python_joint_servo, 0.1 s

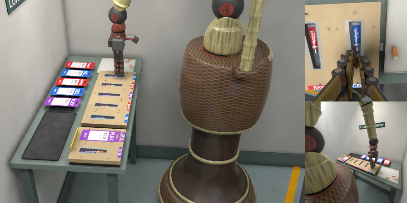R joints 14 17 45 98 -1 20 -11, 483 -115 61, -1 0 -100, -4 -100 1, 9. Torso joints 237. Camera 339 1397 871, -1 -84 -54, -100 -1 3
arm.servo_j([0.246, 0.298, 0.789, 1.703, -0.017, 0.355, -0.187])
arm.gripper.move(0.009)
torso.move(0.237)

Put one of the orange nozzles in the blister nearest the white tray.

arm.servo_j([0.249, 0.300, 0.789, 1.701, -0.013, 0.354, -0.197])
arm.gripper.move(0.008)
